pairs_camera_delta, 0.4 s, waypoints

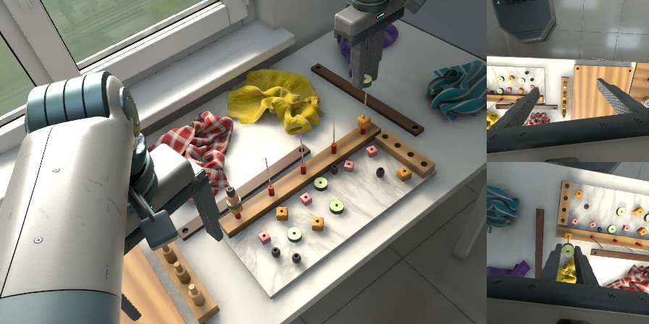R 247 -172 874, 15 64 76, -81 52 -27, 27. L -87 133 539, 15 64 76, -69 61 -38, 128. Camera 780, -15 -64 -76

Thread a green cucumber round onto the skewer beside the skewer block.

R: position x=+10 y=+31 z=+29 grip=-2 | L: position x=+0 y=+0 z=+0 rotation rx=+0.0 ry=+0.0 rz=-0.1
